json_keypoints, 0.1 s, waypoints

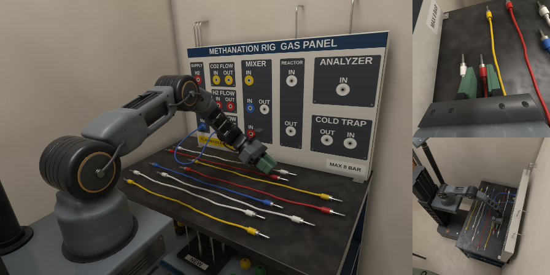R 620 -155 44, -4 -84 -54, -100 5 -1, 22. Base. Camera -157 -483 485, 74 57 -35, 58 -81 -10
{"arm": {"points": [624.3, -53.5, 108.5, 641.1, -155.8, 44.4, 598.8, -153.8, 44.2]}, "base": [0.0, 0.0, 0.000]}

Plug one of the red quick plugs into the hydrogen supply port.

{"arm": {"points": [623.5, -69.3, 85.4, 640.7, -171.7, 21.5, 598.4, -169.9, 21.3]}, "base": [-0.4, 0.0, 0.001]}
